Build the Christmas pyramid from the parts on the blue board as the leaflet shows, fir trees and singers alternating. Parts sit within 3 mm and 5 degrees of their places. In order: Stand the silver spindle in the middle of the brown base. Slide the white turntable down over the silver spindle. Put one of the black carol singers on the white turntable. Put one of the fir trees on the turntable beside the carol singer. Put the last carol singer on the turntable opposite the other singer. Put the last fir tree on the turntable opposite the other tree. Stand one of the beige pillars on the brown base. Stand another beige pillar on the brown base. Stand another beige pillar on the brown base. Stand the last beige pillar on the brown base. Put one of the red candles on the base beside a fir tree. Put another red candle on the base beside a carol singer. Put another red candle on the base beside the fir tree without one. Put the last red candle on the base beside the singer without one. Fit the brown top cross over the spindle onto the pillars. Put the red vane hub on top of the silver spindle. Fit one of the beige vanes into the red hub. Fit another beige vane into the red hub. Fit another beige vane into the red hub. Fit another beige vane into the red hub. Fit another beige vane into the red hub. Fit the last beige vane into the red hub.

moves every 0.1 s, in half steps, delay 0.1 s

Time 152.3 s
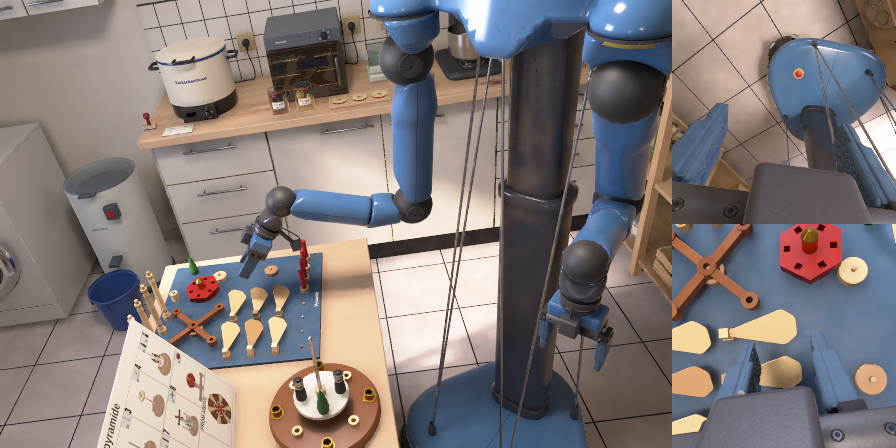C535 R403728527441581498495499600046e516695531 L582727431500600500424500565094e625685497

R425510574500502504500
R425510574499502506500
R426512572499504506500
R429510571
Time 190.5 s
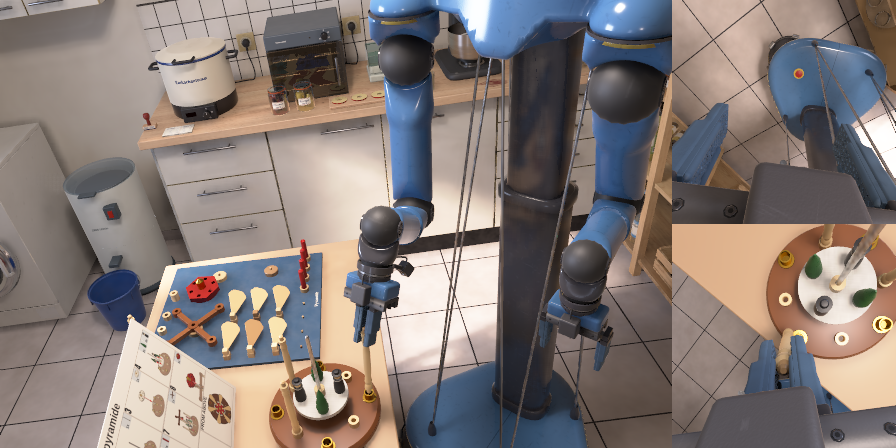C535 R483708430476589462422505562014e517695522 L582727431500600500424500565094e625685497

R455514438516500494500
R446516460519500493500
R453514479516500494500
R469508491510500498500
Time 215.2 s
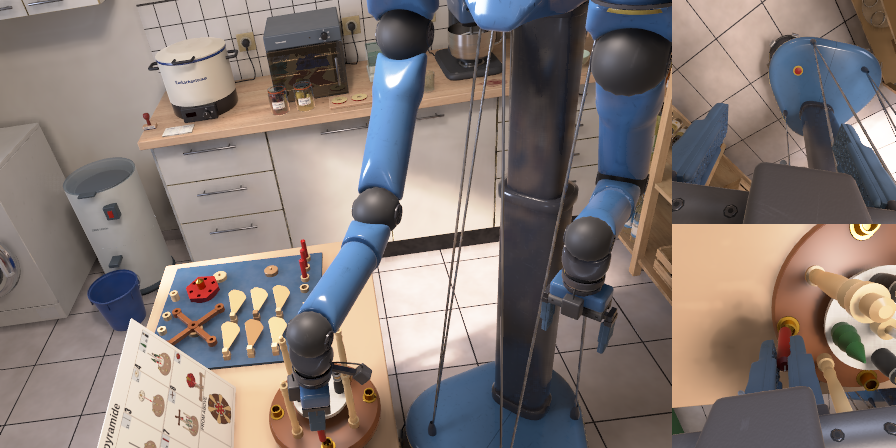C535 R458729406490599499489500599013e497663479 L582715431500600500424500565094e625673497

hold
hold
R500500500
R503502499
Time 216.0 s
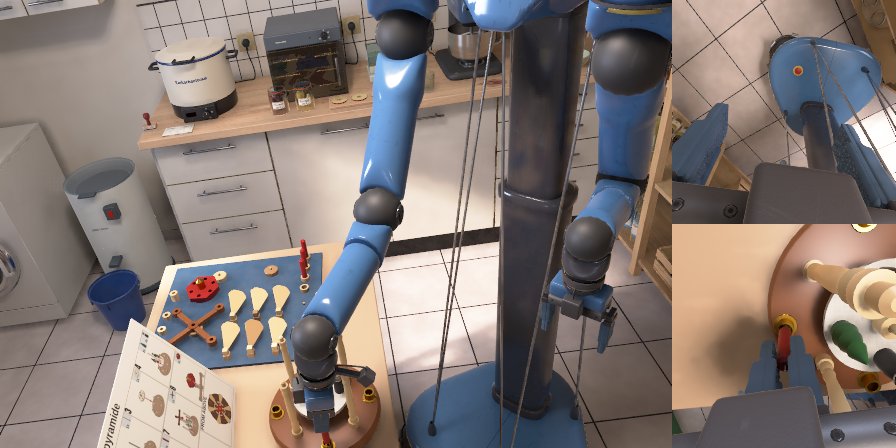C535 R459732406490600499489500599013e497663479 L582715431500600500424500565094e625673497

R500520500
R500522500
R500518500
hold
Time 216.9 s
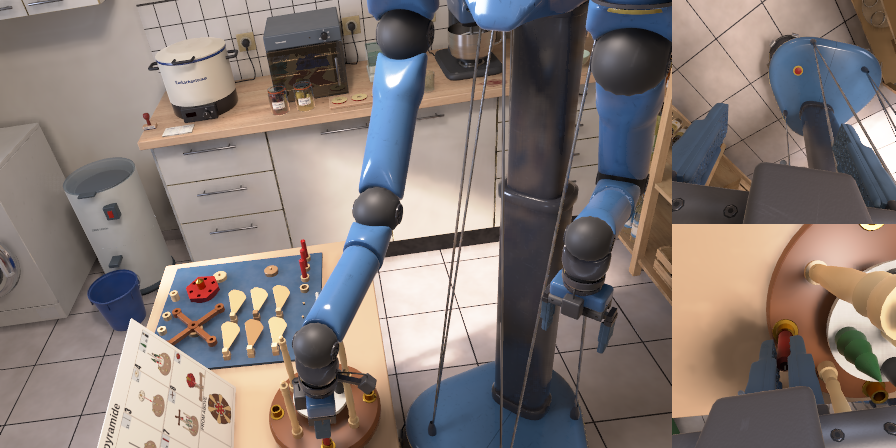C535 R459736406490599499489500599013e496662478 L582715431500600500424500565094e625673497

hold
hold
hold
hold
hold
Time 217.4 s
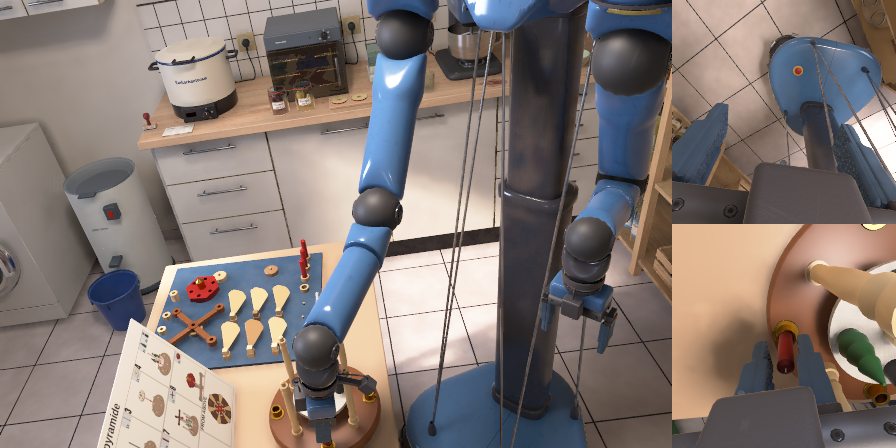C535 R459737406490599499489500599025e496662478 L582715431500600500424500565094e625673497

hold
hold
R502484501
R504466500
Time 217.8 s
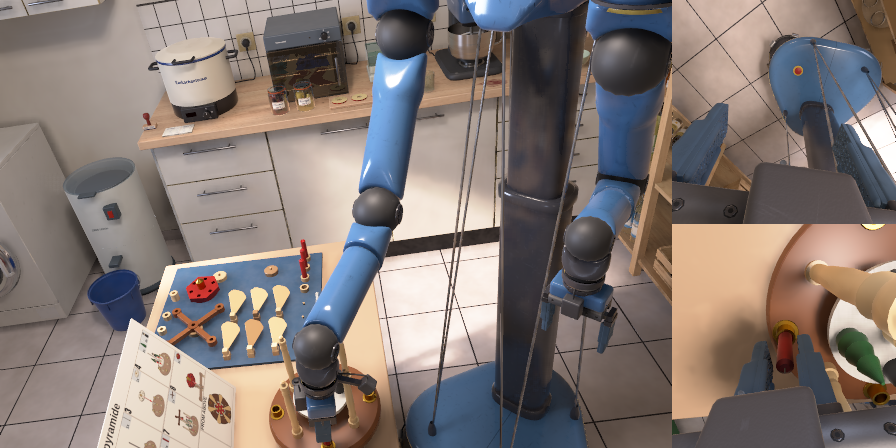C535 R459737406490599499489500599025e497662478 L582715431500600500424500565094e625673497

R504452500
R504438500500500500508
R504420502501498498500
R504408502500494500500
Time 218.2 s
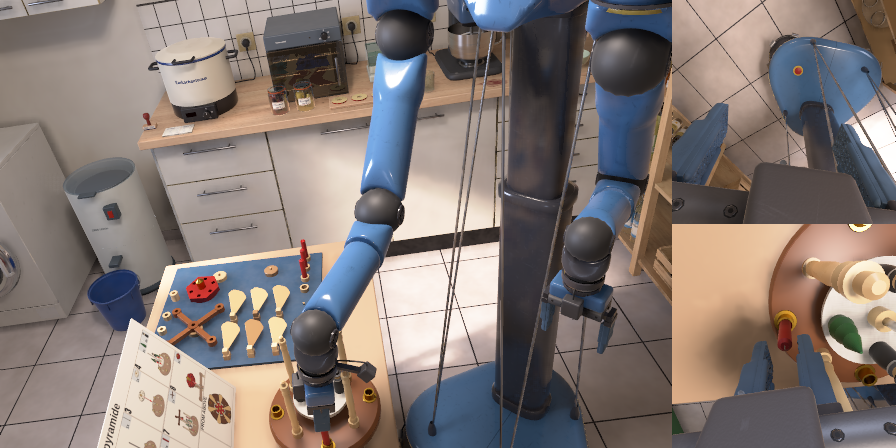C535 R460726406490599499489500599025e498664480 L582715431500600500424500565094e625673497

R500400500497494501500
R498398504494494504500
R495398511489492506500
R493408525485492509500
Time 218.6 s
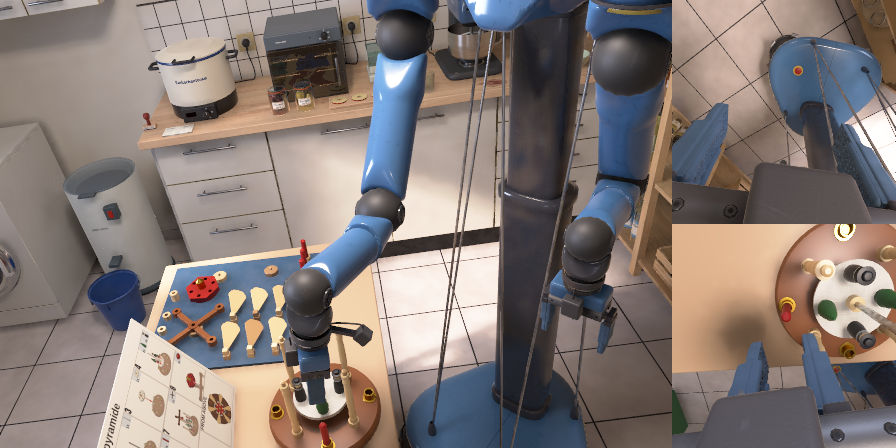C535 R460705406489599495485503599033e498664480 L582715431500600500424500565094e625673497

R488428545479492512500
R486452566477492516500
R485478583483492514500
R483496596491494511500
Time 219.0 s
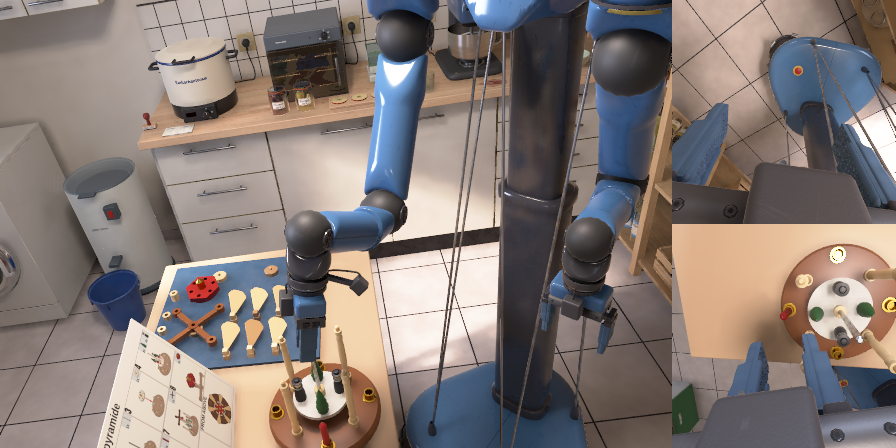C535 R458688416481596480477516596033e500671490 L582715431500600500424500565094e625673497

R483506602498494510500
R485510603503494508500
R485512603504494506500
R484512605506494505500
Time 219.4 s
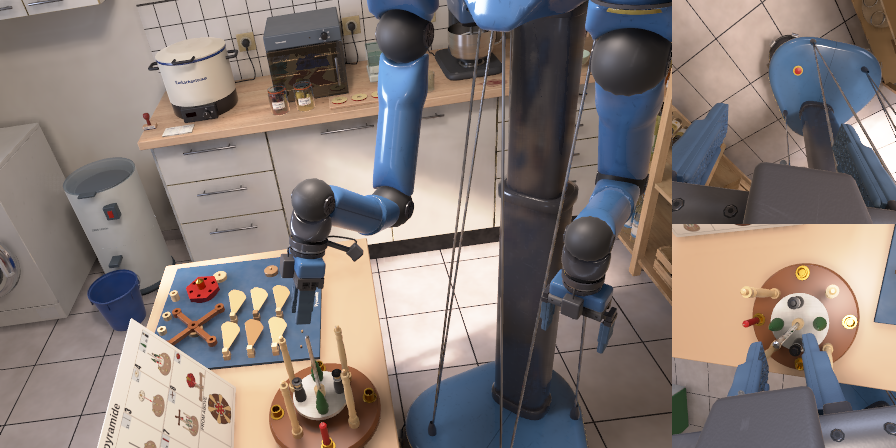C535 R454688438475593475471518594033e505679508 L582715431500600500424500565094e625673497

R484514605506496505500
R485516603506496507500
R485522603507494508500
R485528601508494506500
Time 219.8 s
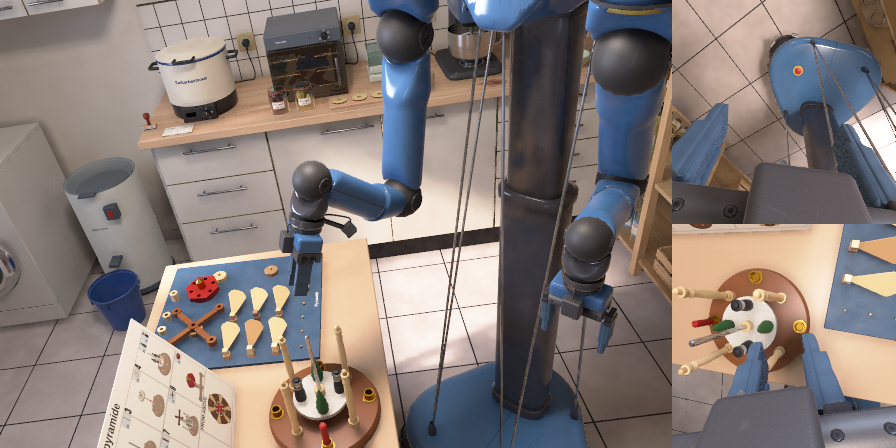C535 R451691461472593477466513593033e512683522 L582715431500600500424500565094e625673497

R486534599511496500500
R489540598514496498500
R488544595515494496500
R489548594515494491500
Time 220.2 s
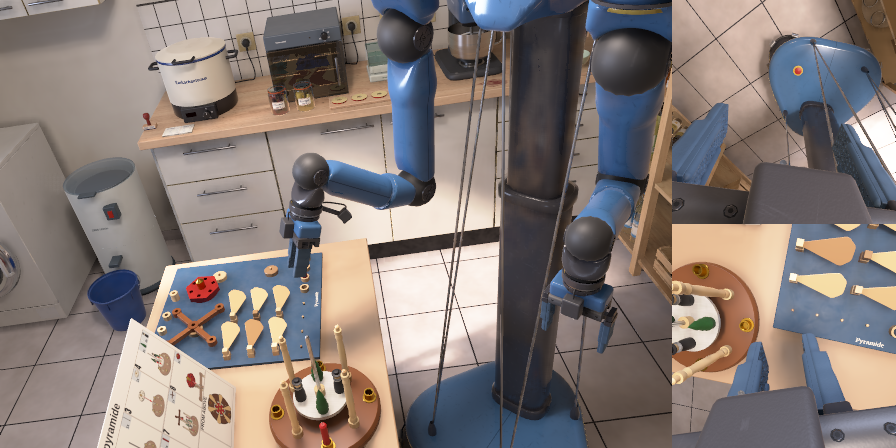C535 R448699483472594483462506592033e522683533 L582715431500600500424500565094e625673497

R490550594515494487500
R490552594513494486500
R491552593510494487500
R491552593510494487500
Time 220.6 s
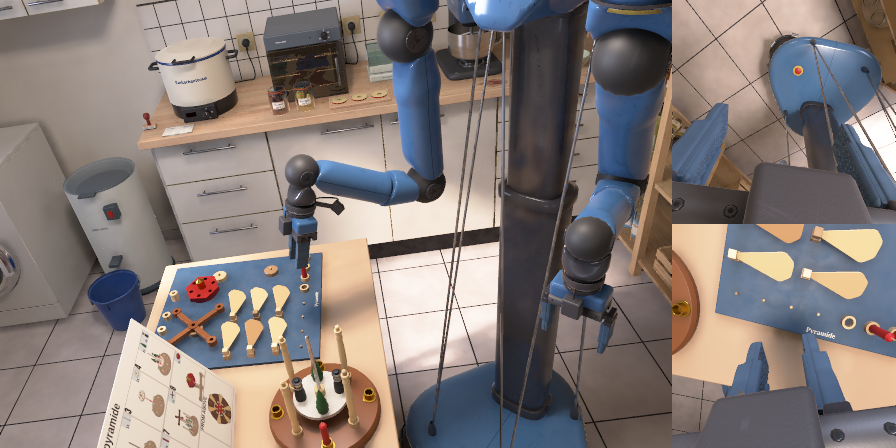C535 R446709504481598491458500591033e527683534 L582715431500600500424500565094e625673497

R489552592508494486500
R488550591505494489500
R488548589502494495500
R487544582503494499500
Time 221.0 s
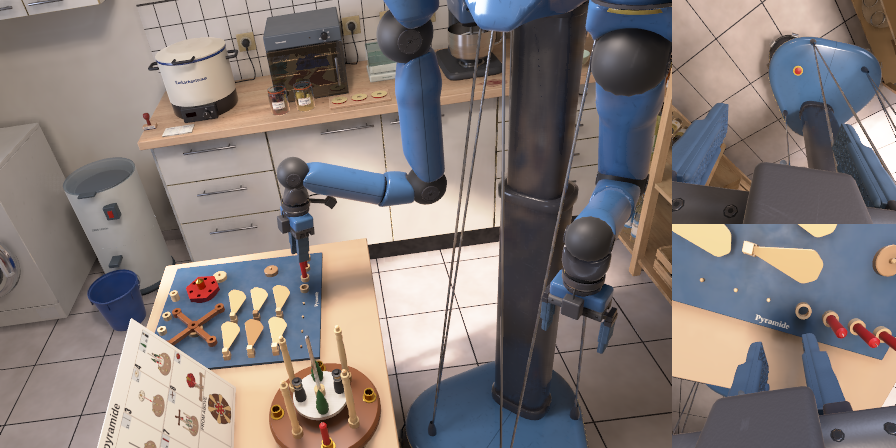C535 R444721524490599494453500588033e527683532 L582715431500600500424500565094e625673497

R489534563
R494524543502496501500
R497512521
hold
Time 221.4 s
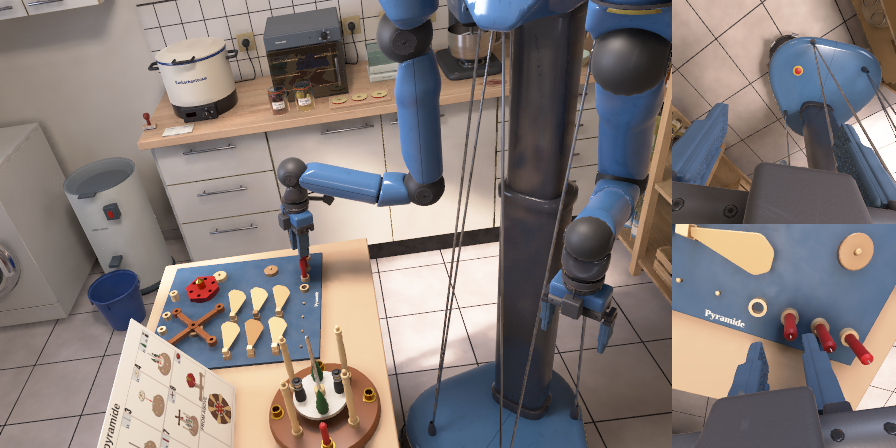C535 R442728539491599494450500586033e526683531 L582715431500600500424500565094e625673497

hold
R500500500
R499500502
R497508501
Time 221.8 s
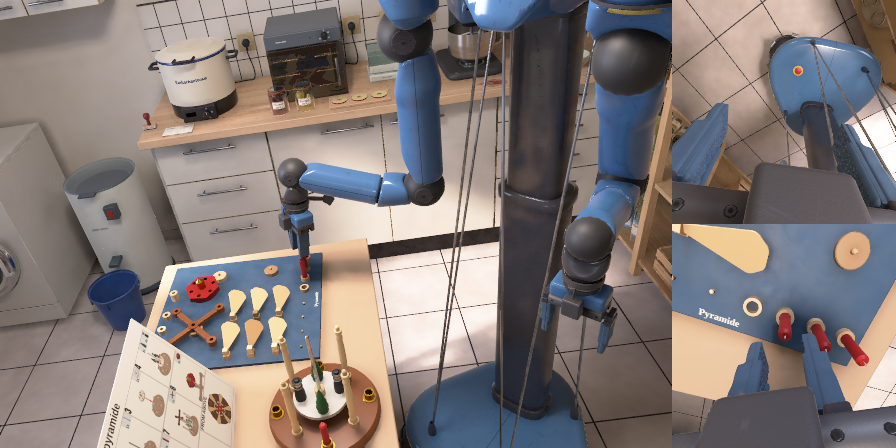C535 R442729539491599495449500586033e526683531 L582715431500600500424500565094e625673497

R496520500
R496532498
R496538498
R498538499
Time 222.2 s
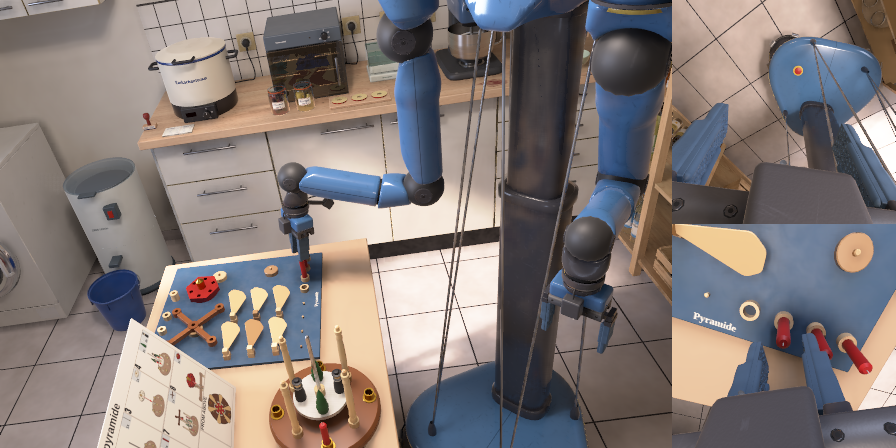C535 R441733539491599495449500586033e525683531 L582715431500600500424500565094e625673497

R498532499
R498520499
R498508499
hold
